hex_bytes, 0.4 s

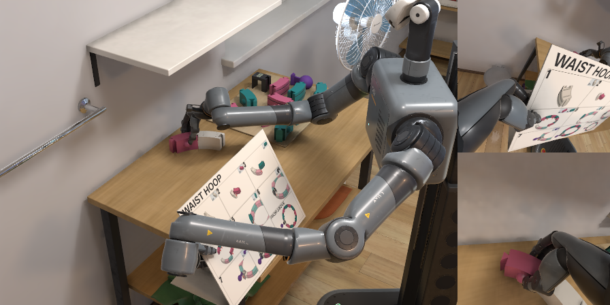R -161 1160 1788, -30 94 -13, -34 3 94, 39, tips 18 19 123, 26 75 125, 6 74 124, -15 71 121. L -70 1056 1109, 67 50 55, 74 -51 -44, 0, tips 17 -39 124, 24 -52 125, 6 -53 124, -13 -53 121. Camera 1205, -1 57 82, 100 2 0

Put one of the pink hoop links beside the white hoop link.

80D7FC7E08008008007757F17EC80080782380080081F8007F9839800800800800800800800FFF800800800800800800800800800800800800
